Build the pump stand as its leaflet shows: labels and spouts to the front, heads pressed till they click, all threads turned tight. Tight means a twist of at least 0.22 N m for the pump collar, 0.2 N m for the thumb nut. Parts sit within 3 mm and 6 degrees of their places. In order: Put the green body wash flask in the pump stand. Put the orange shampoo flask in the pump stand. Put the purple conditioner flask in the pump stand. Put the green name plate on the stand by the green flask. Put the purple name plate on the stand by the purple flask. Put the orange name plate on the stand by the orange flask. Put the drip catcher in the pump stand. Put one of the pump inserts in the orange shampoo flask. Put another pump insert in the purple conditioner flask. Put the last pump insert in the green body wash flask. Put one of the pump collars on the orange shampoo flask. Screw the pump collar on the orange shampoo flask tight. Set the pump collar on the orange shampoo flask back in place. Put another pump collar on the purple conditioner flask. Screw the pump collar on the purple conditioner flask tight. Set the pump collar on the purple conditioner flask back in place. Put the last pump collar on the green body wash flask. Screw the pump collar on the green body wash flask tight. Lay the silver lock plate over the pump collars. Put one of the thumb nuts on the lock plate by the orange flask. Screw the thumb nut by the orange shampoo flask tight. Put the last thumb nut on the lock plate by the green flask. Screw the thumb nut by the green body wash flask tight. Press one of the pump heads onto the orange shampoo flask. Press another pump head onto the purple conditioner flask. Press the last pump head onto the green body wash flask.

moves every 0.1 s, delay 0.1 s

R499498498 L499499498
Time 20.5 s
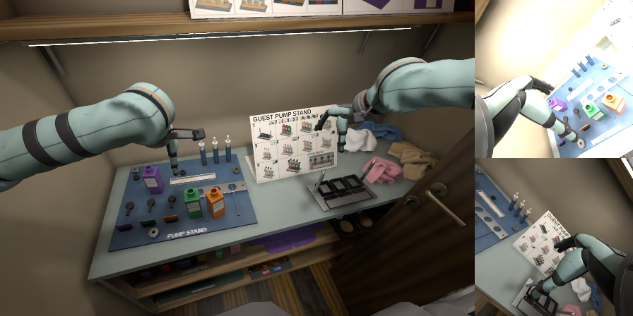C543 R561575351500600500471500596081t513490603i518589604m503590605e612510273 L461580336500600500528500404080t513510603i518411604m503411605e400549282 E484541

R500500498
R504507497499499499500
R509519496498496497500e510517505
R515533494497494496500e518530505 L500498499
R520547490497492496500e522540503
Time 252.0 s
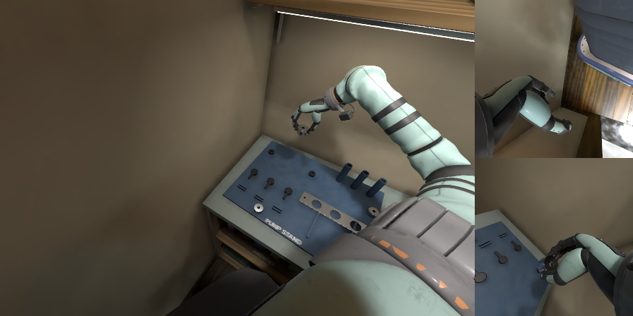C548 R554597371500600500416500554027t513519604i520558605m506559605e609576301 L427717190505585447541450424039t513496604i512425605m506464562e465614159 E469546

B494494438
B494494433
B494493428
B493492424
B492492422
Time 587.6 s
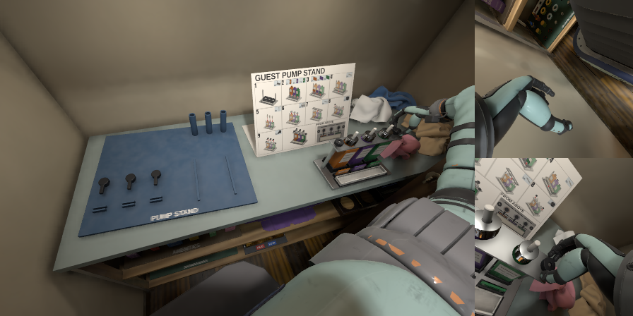C551 R642603370500600500492500600026t512520605i520558605m506558606e613583288 L431716183505585447541450424039t513496604i512425605m506464562e466610152 E469546

Rt500501500i500495500m500494500
R499498500500501500500i500495500m500499499
R499498500500502500500t500504499i500499500m500498499
Rt501516496i499496498m499493497
R499498499500502500500t503527491i498491497m499488496
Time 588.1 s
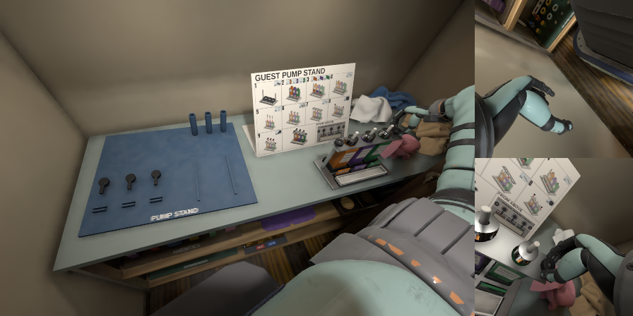C551 R642603370499600500495500600021t512521605i520555605m505555605e613583287 L431716183505585447541450424039t513496604i512425605m506464562e466610152 E469546

R499498500500505500500t504533486i498486495m499485493
R498498500500509500500
R498498500500517500500i498485495m500485493
R499498501500526500500
R499498500500532500500i498486495
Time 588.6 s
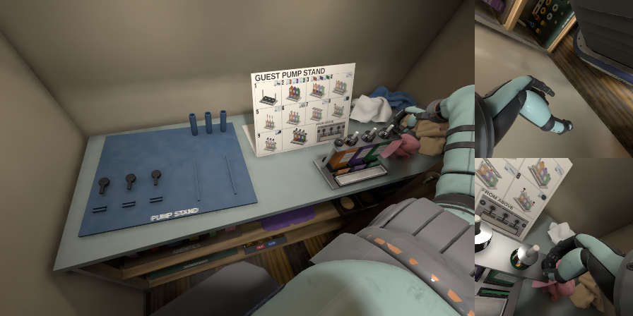C551 R641603370499600500522500598018t509524604i520553605m506555605e613585285 L431716183505585447541450424039t513496604i512425605m506464562e466610152 E469546

R499498500500534499500e496506501
R500498500500532500500
R500498500500528500500t512530487m498483493
R500498500500517500500
Rt515530486m498483492
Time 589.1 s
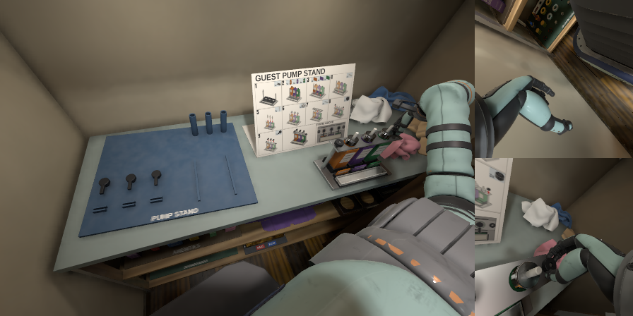C551 R641603370499600501567500574017t505524604i521552605m506556606e611588286 L432716183505585447541450424039t513496604i512425605m506464562e467610152 E469546

hold
hold
Rt508517496i498494498m499491497
R500498499499501500500t499500500i499500500m500500501
Rt500499500i500501500m500501500
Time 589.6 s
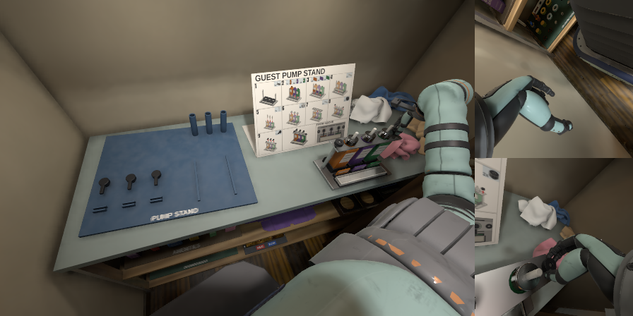C551 R641603371499600500567500574019t505523604i522552605m507556606e611588287 L432716183505585447541450424039t513496604i512425605m506464562e466610153 E469546

Rt500499500i500502500m500502500
Rt501499500i500502500m500502500
R499496499t501498500i500502500m500503500
R498488499t504493500i500508500m500506499
R498478500t505494500i499508500m499504499
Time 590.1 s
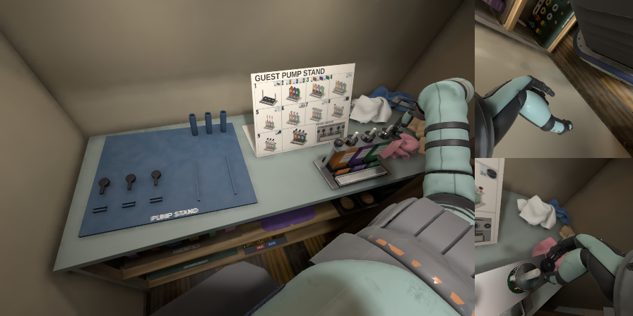C551 R641602370499600500568501573027t506519604i522558605m507560606e611587287 L431716183505585447541450424039t513496604i512425605m506464562e466610153 E469546

R499464500t505497500i498505500
R498453499t504500500m499500500
R491449498500498500500
R481451497500496500500i500499500
R468463495500492500500
